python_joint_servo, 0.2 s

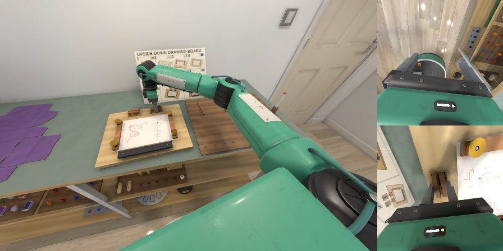R joints 85 16 -81 64 -97 95 -35, 726 -83 44, 0 0 -100, -99 14 0, 30. L joints 98 130 -93 128 -91 96 -103, 199 603 44, 0 -1 -100, 98 -19 0, 110. Torso joints 493. Base. Head -23 46. Camera 127 -30 485, 64 -28 -72, -39 -92 0
right.servo_j([1.487, 0.280, -1.408, 1.115, -1.701, 1.657, -0.603])
right.gripper.move(0.030)
left.servo_j([1.713, 2.272, -1.624, 2.229, -1.596, 1.669, -1.802])
left.gripper.move(0.110)
torso.move(0.493)
base.move(0.000, 0.000, 0.000)
head.move(-0.404, 0.797)

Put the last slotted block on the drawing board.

right.servo_j([1.487, 0.279, -1.409, 1.112, -1.702, 1.657, -0.604])
right.gripper.move(0.044)
